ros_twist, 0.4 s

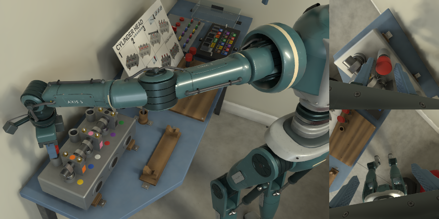R 342 -86 416, 0 0 -100, 0 -100 0, 110. L 223 785 164, 1 0 -100, 98 -18 1, 43. Base. Camera -416 815 942, 59 -37 -72, -47 -88 7

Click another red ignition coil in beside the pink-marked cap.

right_twist: {linear: {x: 0.000, y: 0.000, z: 0.000}, angular: {x: 0.00, y: 0.00, z: 0.00}}
right_gripper: {position: 0.110}
left_twist: {linear: {x: 0.000, y: 0.000, z: 0.020}, angular: {x: 0.00, y: 0.00, z: 0.00}}
left_gripper: {position: 0.043}
cmd_vel: {linear: {x: 0.000, y: 0.000}, angular: {z: 0.000}}
